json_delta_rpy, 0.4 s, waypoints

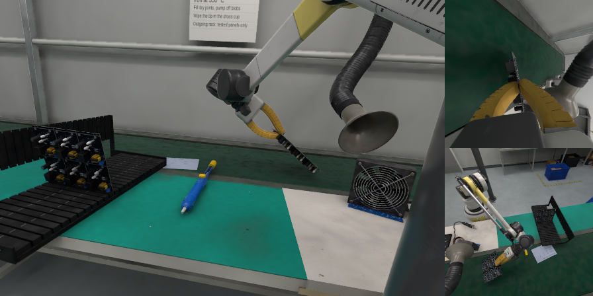R 672 203 129, 20 -79 -58, 14 -56 81, 0. Camera -120 290 282, 96 13 -26, 15 -99 6

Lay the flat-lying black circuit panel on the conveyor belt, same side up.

{"arm": {"position": {"x": -6.0, "y": 36.7, "z": -60.9}, "rotation": {"roll": -0.2, "pitch": -0.1, "yaw": 0.5}}}
